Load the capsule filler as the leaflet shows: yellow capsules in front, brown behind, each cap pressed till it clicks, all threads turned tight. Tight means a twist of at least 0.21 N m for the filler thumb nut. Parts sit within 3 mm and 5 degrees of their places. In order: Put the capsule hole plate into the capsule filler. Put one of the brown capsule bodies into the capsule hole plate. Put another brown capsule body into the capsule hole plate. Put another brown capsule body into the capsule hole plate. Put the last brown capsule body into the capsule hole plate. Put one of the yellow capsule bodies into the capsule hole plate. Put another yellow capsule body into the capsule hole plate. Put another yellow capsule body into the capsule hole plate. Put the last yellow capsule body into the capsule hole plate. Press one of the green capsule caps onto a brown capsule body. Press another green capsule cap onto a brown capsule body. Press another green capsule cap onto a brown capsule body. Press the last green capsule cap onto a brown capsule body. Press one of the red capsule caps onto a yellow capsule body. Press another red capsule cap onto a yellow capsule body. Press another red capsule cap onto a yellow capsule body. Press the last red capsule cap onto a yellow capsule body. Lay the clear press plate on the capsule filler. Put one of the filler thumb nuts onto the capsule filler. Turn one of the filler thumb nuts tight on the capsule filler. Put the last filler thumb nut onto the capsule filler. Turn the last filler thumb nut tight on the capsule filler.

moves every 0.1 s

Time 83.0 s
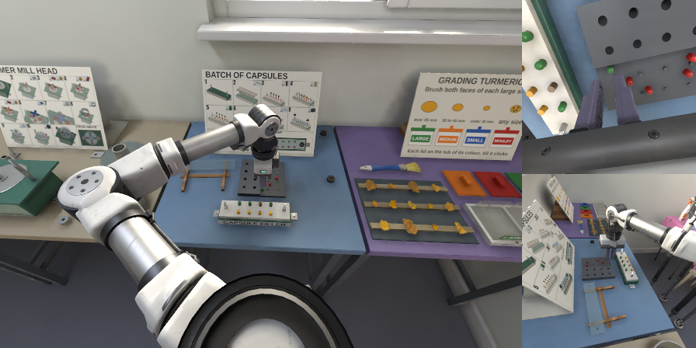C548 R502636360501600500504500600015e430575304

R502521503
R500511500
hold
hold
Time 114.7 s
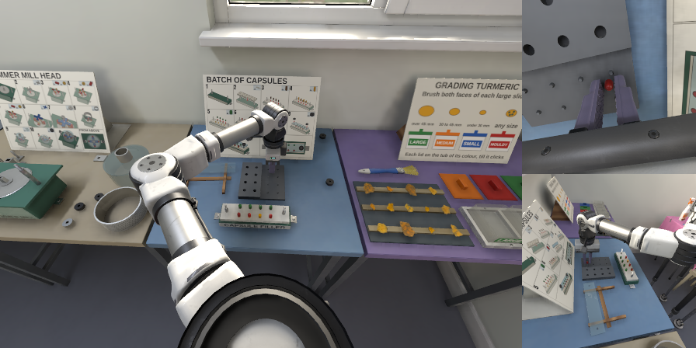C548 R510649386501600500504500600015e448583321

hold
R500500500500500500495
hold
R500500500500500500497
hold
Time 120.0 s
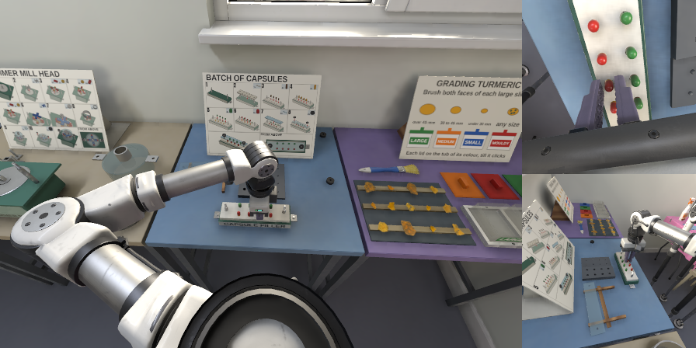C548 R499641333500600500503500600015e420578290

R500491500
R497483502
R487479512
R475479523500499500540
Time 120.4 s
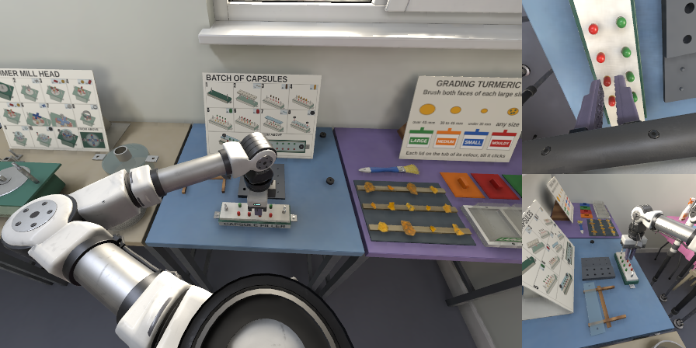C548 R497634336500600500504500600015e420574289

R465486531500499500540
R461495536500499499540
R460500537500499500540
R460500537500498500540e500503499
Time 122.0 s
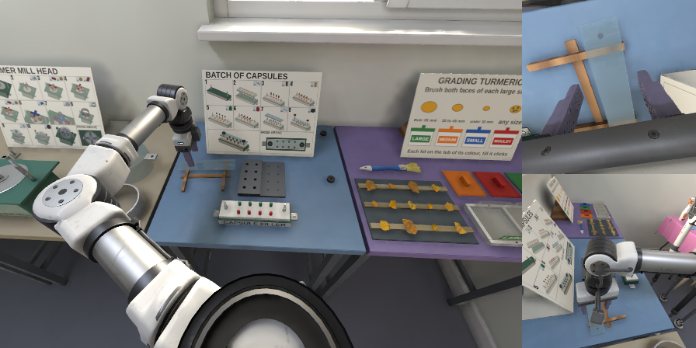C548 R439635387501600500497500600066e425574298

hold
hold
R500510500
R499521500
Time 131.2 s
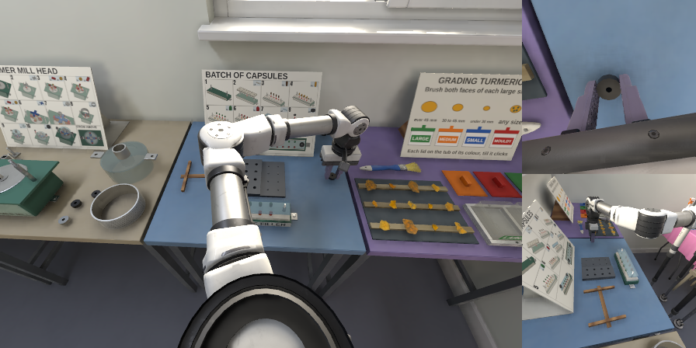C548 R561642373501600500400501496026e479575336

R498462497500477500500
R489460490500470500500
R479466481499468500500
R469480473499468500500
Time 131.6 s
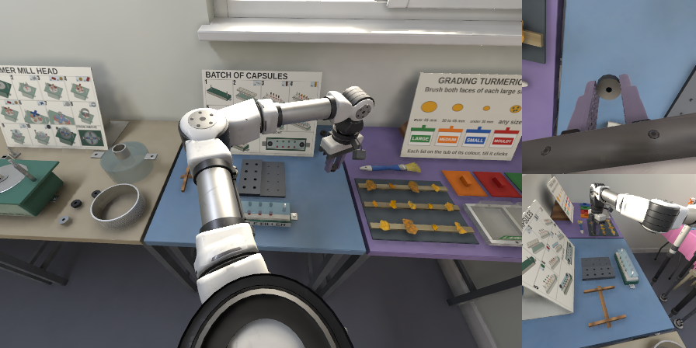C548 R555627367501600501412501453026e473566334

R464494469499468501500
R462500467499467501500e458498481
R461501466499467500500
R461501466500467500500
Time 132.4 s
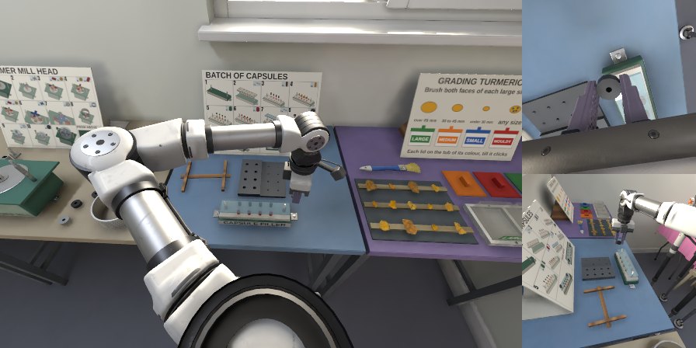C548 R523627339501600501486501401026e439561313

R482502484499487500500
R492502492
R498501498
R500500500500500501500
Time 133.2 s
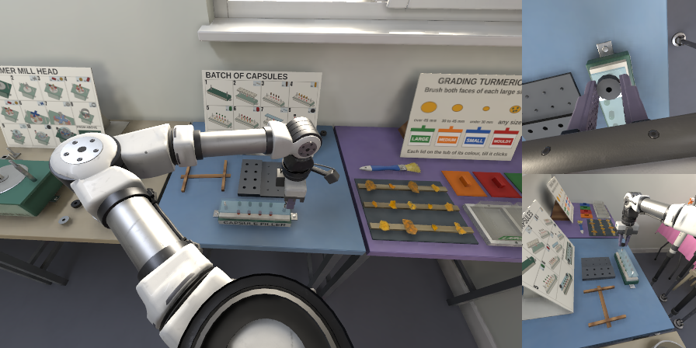C548 R520627336500600500494500400026e435561309

R489505501500498500500
R492505501500498500500
R497506500
R499507500
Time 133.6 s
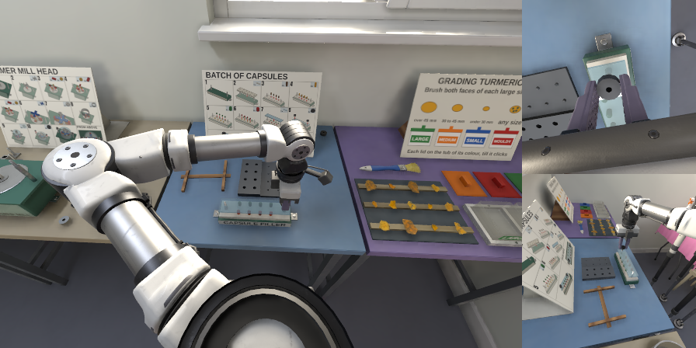C548 R517630336500600500497500400026e432562307

R500507500
R500507500
R500507500
hold
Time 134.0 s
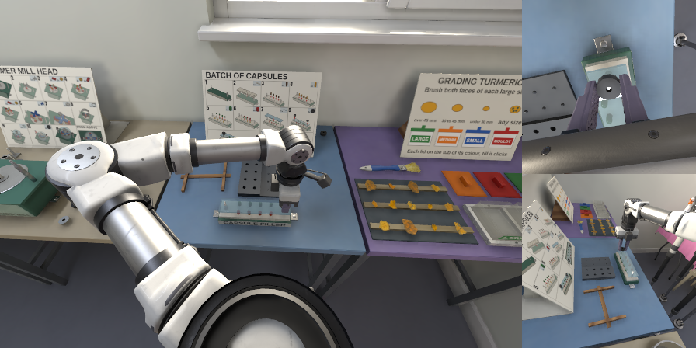C548 R517633336500600500496500400026e432563307

hold
R500501500500525500500e499506500
R500501500500550500500
R499501500500559500500
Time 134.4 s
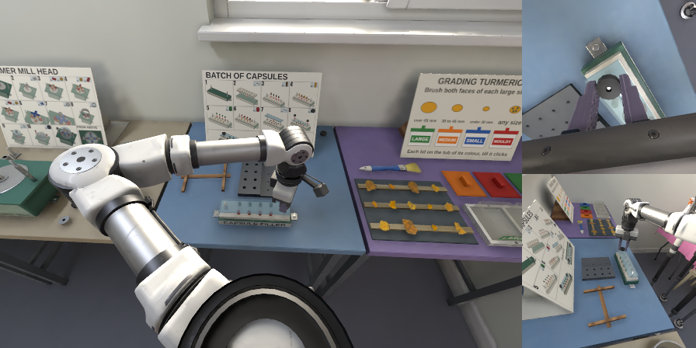C548 R517633336500600500452500412026e432565307

R499501500500560500500
R499501500500561500500
R499501500500561500500
R499501499500560500500
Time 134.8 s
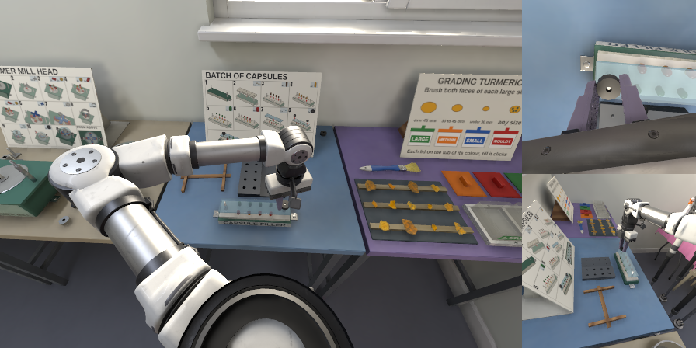C548 R517633336501600500401501483026e432565307

R499501499500560501500e499506500
R499501499500561501500
R499501499500561501500
R499501499500560501500
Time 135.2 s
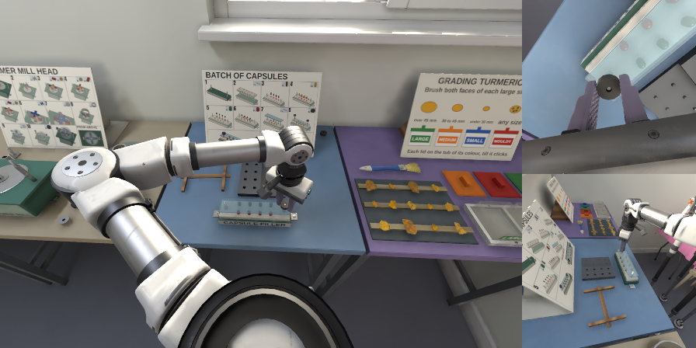C548 R517633336501600501425500566026e432567307

R499501499500560501500
R499501499500561501500
R498501500500561501500
R498501500500561501500e500504500
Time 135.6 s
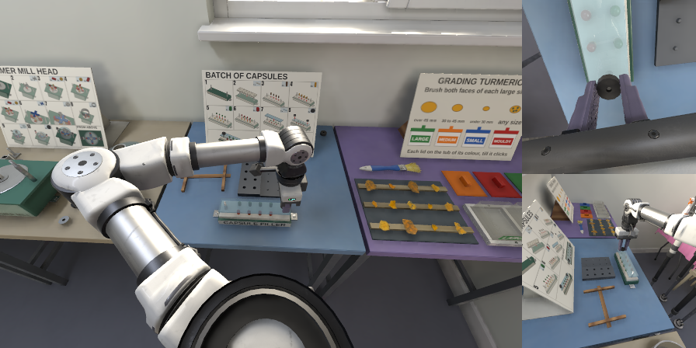C548 R517633336501600500505500600026e432567307

R498501500500560501500
R499501500500560501500
R499501500500561501500
R499501500500561501500
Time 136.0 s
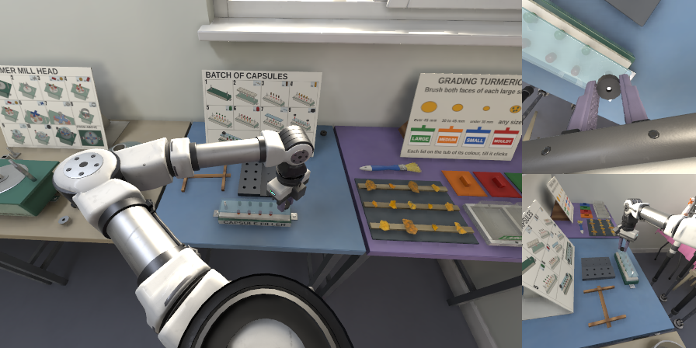C548 R517632336501600500581499558026e432568307

R498501500500560501500
R499501500500560501500
R499501500500561501500e499503500
R499501500500561501500
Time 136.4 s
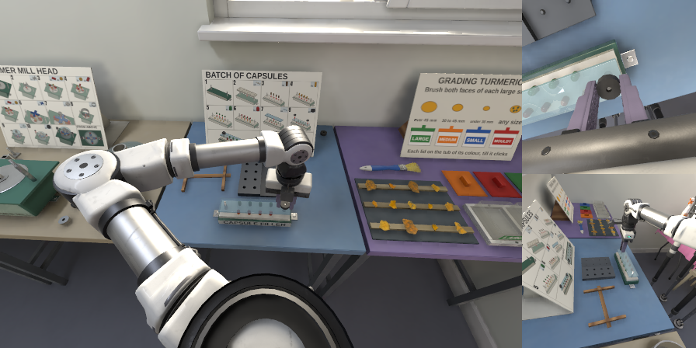C548 R517632336501600500596499473026e432568307

R499501500500556501510
R499501500500535501509
R499501500500513501500
hold
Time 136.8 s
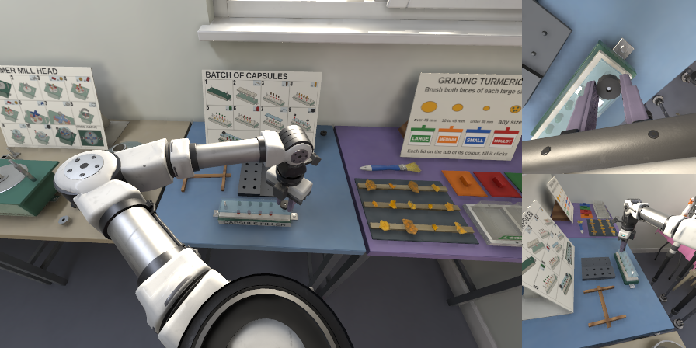C548 R517633336500600500576500435034e432568307

hold
hold
R500500500500497500500
R500500500500477500500
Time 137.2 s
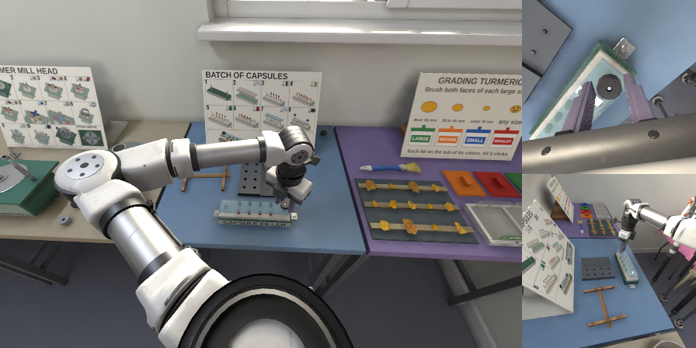C548 R517633336500600500580500440035e432568307

R500500500500455500500e498501499
R500500500501445500500
R500500500501443500500
R500500500500442499500
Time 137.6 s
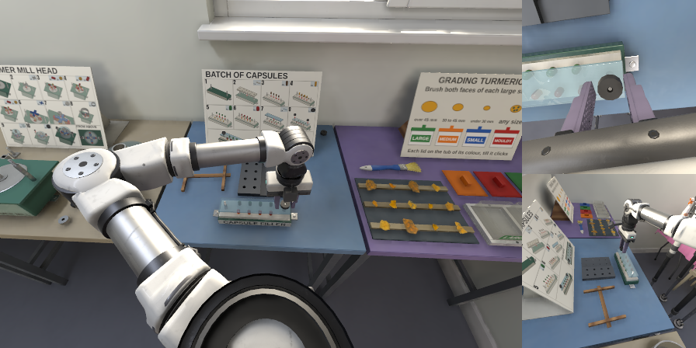C548 R517632336500600500599500517035e432567307

R500500500500442499500e501501500
R500500501500443500500
R500500500500443500500
R500500500500443500500e500500500
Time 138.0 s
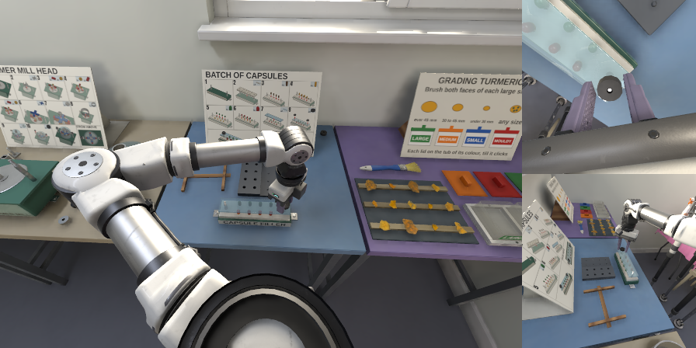C548 R517633336500600500551500586035e432567307

R500500500500443500500
R500500500500443500500
R500499500500443500500e499501500
R500500500500443500500
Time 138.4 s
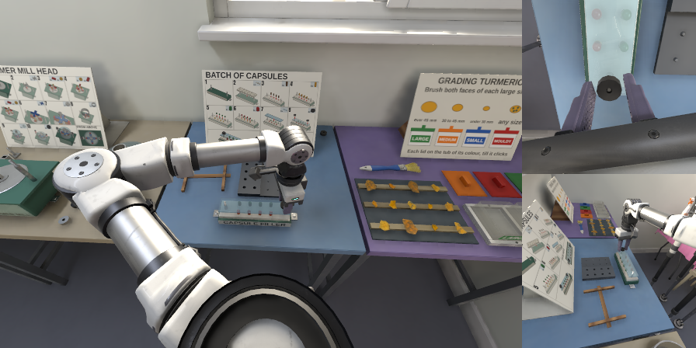C548 R517633336500600500469500595035e432568307

R500501500501443500500
R500501500501443500500
R500499500500443500500
R500500500500442499500
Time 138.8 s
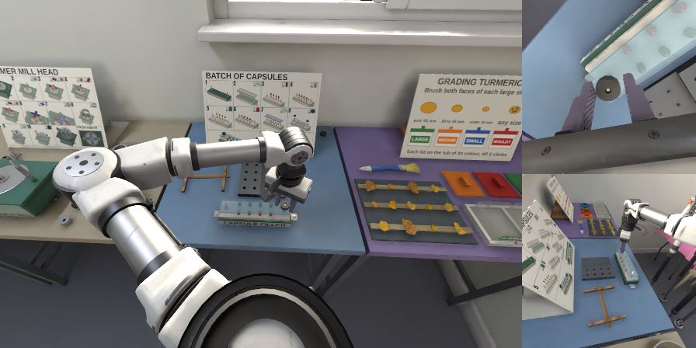C548 R517633336500600500408500539035e432567307

R500500500500442500500
R500500500500443500500e500501500
R500500500501443500500
R500500500501443500500
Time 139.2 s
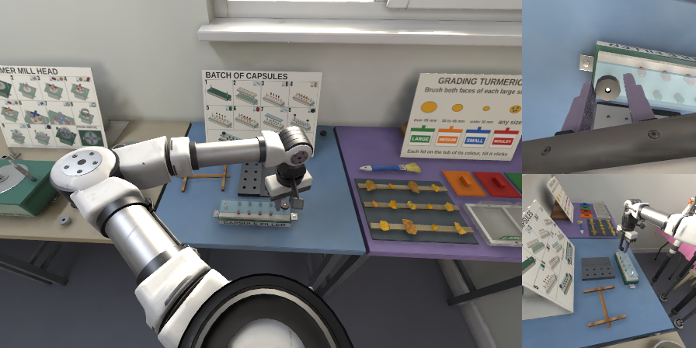C548 R517633336500600501410500456035e432566307

R500500500500447500479
R500500500500467500500
R500500500500488500500
hold
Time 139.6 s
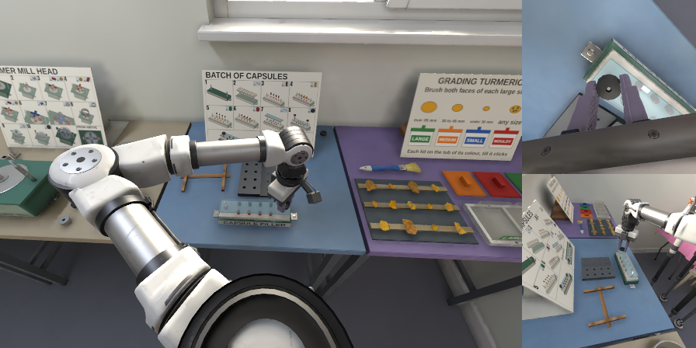C548 R517633336500600501435501424026e432565307

hold
hold
R500500499500504500500
R500500499500524500500
R500500499499546500500
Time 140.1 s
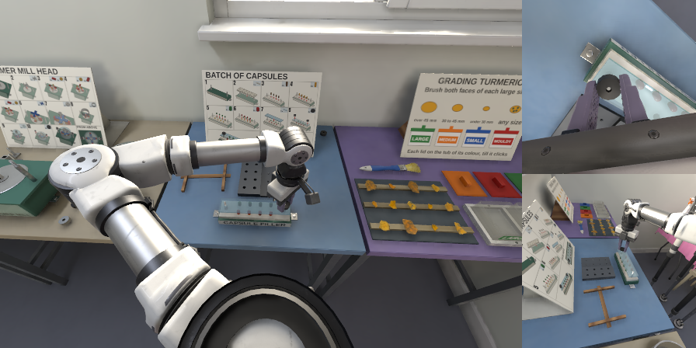C548 R517633336500600501425501434026e432565307

R500500499499556500500
R499500499500558500500e499506499
R499500499500558500500
R499500499500558501500
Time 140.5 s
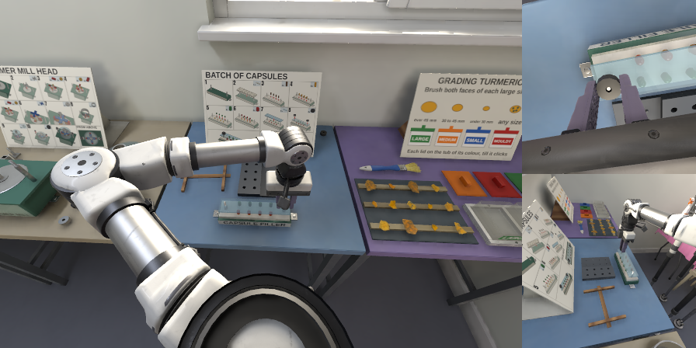C548 R517633336501600501401501511026e432566307

R499500499500558501500
R499500499500558501500
R499500499500558501500
R499500499500558501500e500503500
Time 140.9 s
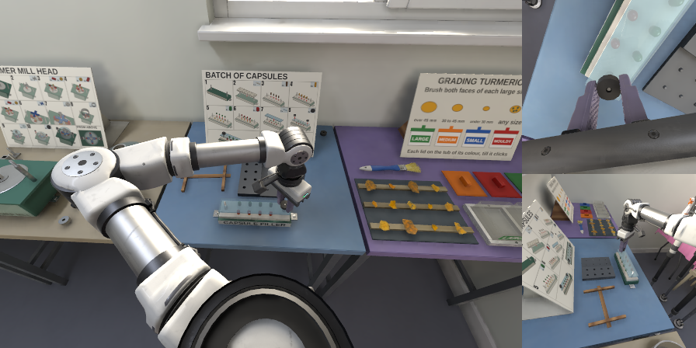C548 R517633336501600501443500582025e432566307

R499500500500558501500
R499500500500558501500
R498500500500558501500
R498500500500558501500
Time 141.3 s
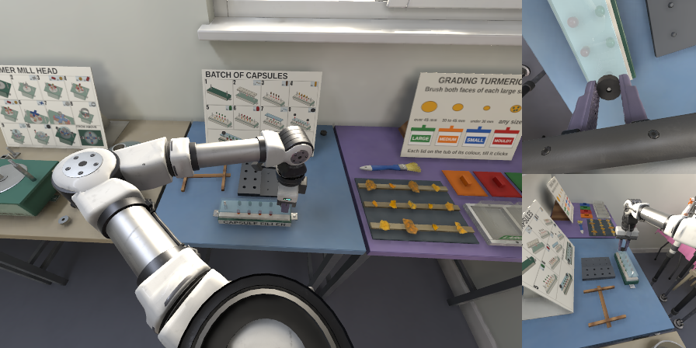C548 R517633336501600500525499597025e432567307

R499500500500558501500
R499500500500559501500
R499500500500559501500
R499500500500558501500e499503500
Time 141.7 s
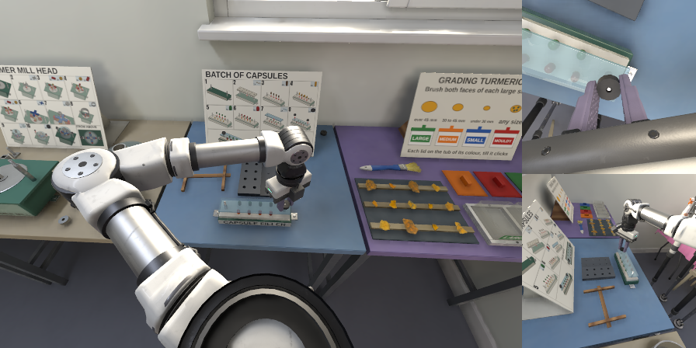C548 R517633336501600500590499543025e432567307

R499500500500557501500
R499500500500557501500
R499500500500557501500
R499500500500553501500
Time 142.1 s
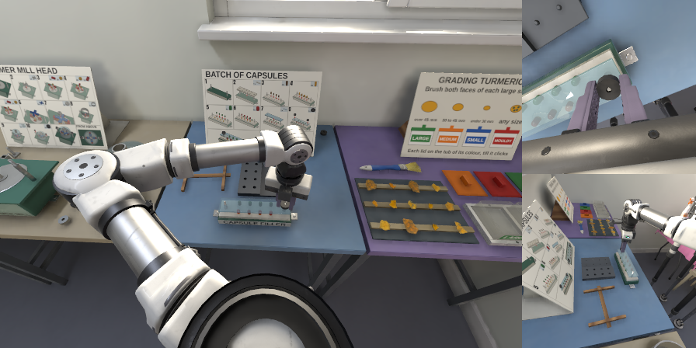C548 R517632336501600500592499461025e432568307

R499500500501534501500
hold
hold
hold
R499500500500500501510
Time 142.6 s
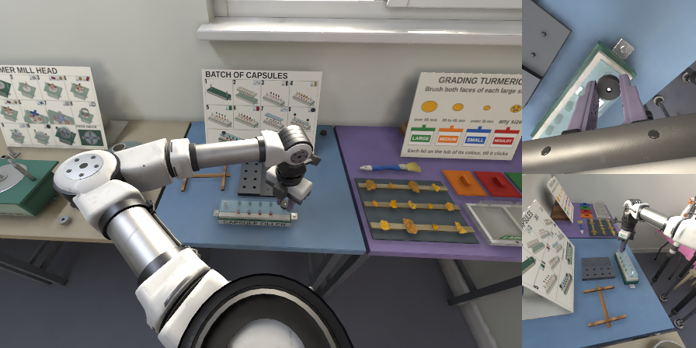C548 R517632336501600500576499435025e432568307

R499500500500500501509
hold
hold
R501500500501487500500
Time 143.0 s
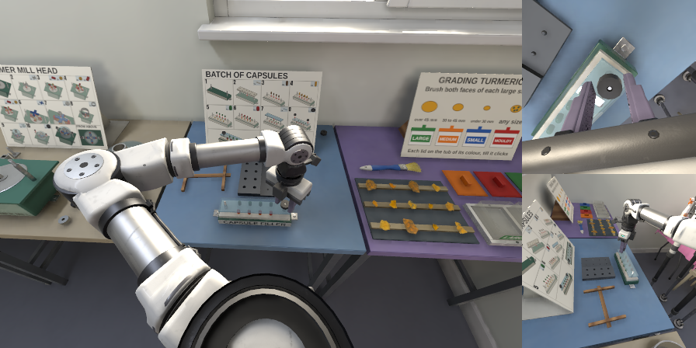C548 R517632336500600500576500435034e432568307

R501500500501464500500
R500500500500448499500e499503499
R500500500500443499500
R500500500500443500500
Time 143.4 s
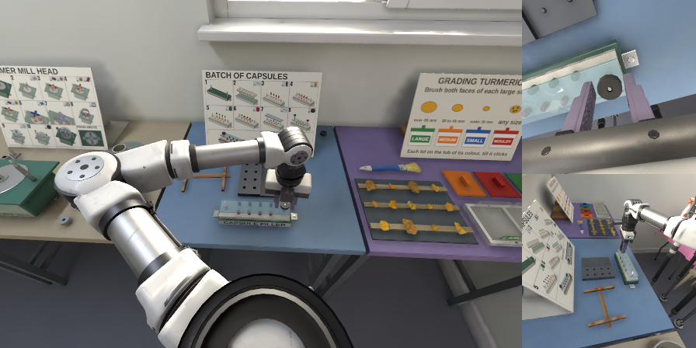C548 R517633336501600500600499496034e432569307

R500500500500443500500
R500500500500443500500
R500500500500443500500e499502500
R500500500500443500500
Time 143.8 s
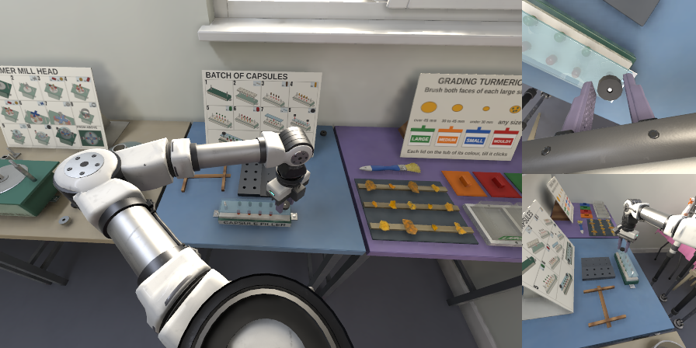C548 R517633336500600500569500573034e432568307

R500500500500443499500
R500500500500443499500
R500500500500443500500
R500500500500443500500
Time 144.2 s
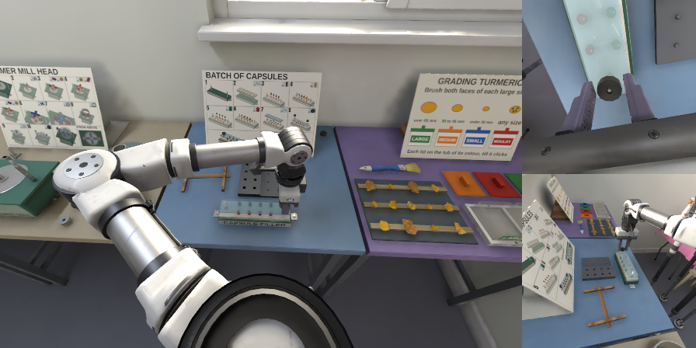C548 R517633336500600500490500600034e432567307

R500500500500442500500e500501500
R500500500500442500500
R500500500500443500500
R500500500500443500500
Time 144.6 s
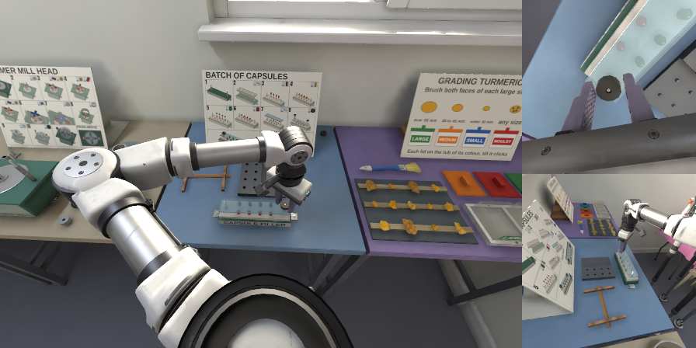C548 R517633336501600500418501557034e432567307

R500500500501443500500e501498500
R500500500501443500500
R500500500500443500500
R500500500500443500500e499499500
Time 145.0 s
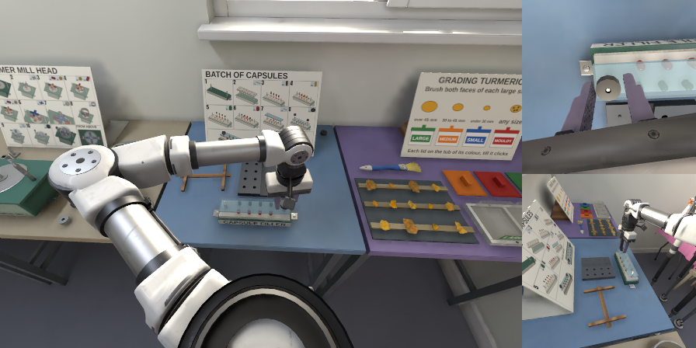C548 R517633336500600500403500476034e432565307

R500500500500443500500
R500500500500455500480
R500500500500478500500
hold
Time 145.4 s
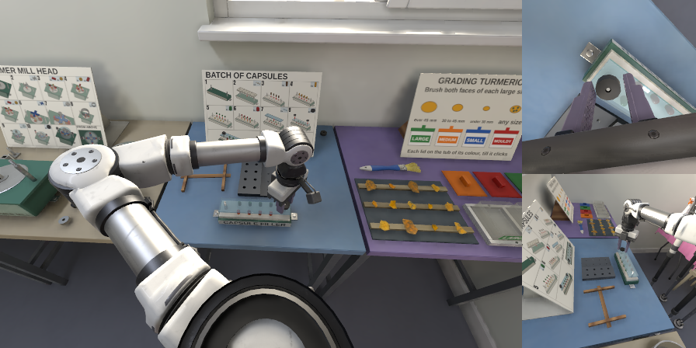C548 R517633336500600500435500424034e432565307

hold
hold
hold
hold
hold
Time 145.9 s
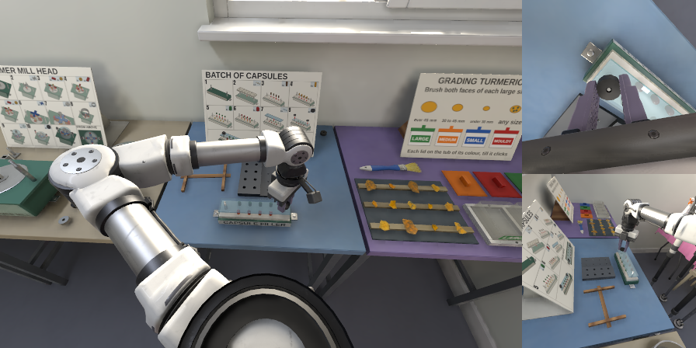C548 R517633336500600500435501424025e432565307

R499500500500513500500
R499500500500536500500
R499500500500552500500
R499500500500557500500e499504499
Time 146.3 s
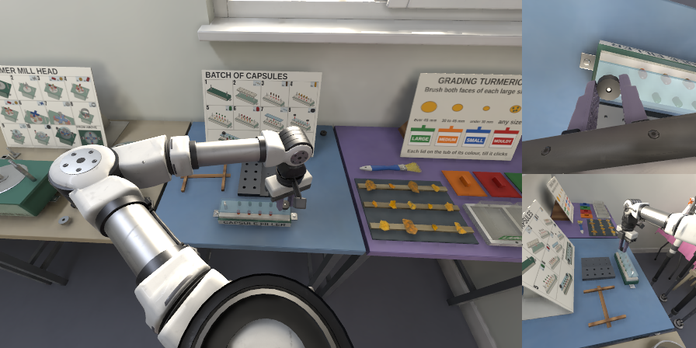C548 R517633336501600500405501469025e432565307

R499500500500558501500
R499500500500558501500
R499500500500558501500
R499500500500558501500
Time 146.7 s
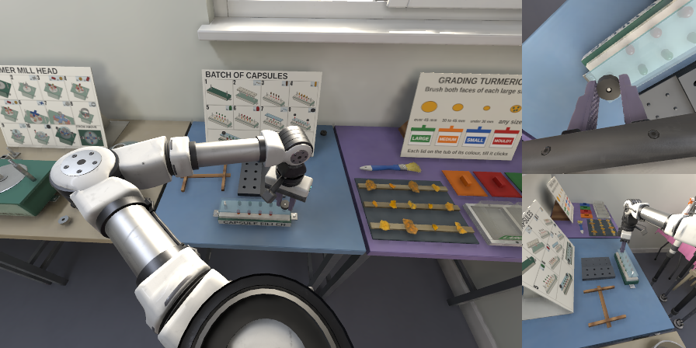C548 R517633336501600500415501552025e432566307

R499500500500558501500e500505501
R499500500500558501500
R499500500500558501500
R499500500500558501500
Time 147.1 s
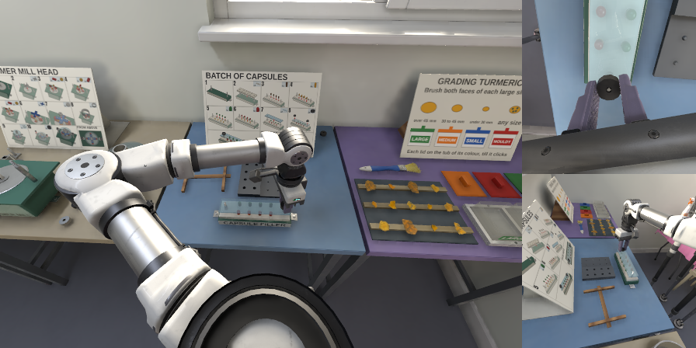C548 R517634336501600500483500599025e432568307

R499500500500558501500
R499500500500557501500
R499500500500557500500
R499500500500557500500
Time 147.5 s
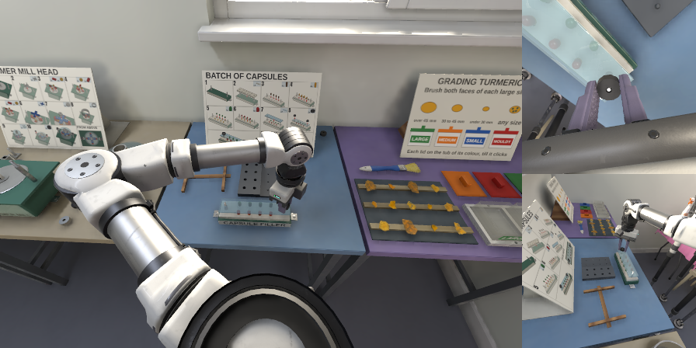C548 R517634336501600500564500577025e432568307

R499500500500557500500e499502499
R499500500500558500500
R499500500501558500500
R499500500501557500500
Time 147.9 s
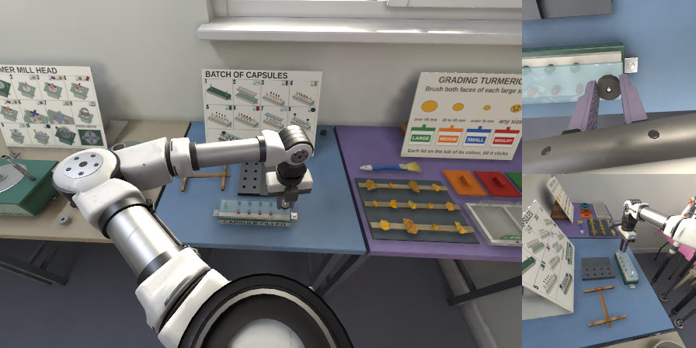C548 R517632336501600500600499502025e432567307

R499500500500557500500
R499500500500557500500
R499500500500544500510
R499500500500522501509
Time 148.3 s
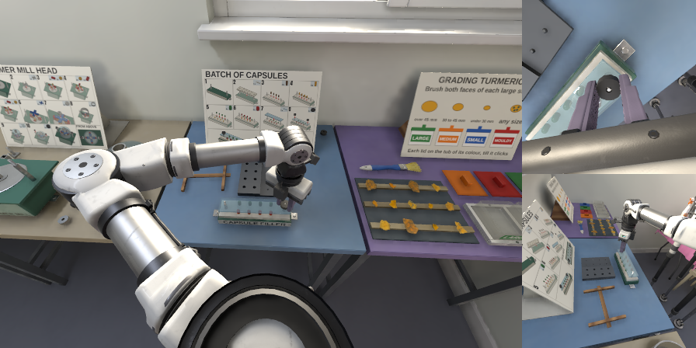C548 R517633336501600500577499436025e432568307

hold
hold
R500500500500487500500
R500500500500464500500e499504500
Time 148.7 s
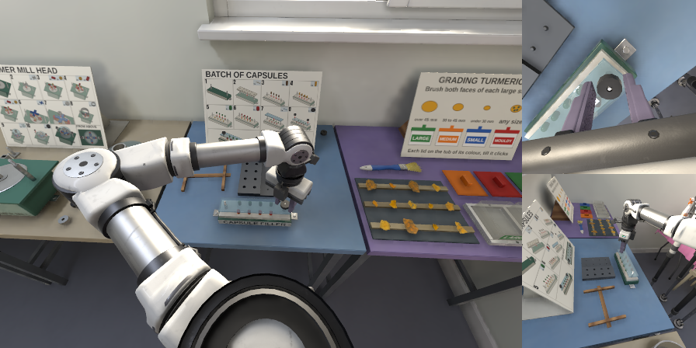C548 R517633336500600500584500446034e432567307

R500500500500448500500
R501500500501443499500
R500500500501443500500
R500500500500443500500
